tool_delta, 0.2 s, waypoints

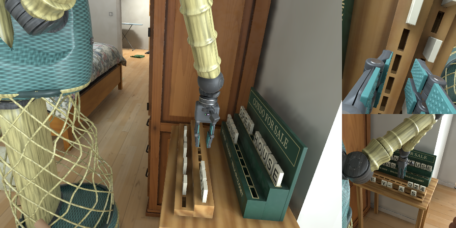R 145 435 766, 0 100 0, -100 0 6, 30. Base. Camera 581, 2 40 92, 100 -6 0

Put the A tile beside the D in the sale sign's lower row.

R525533507499500500500 B500500500
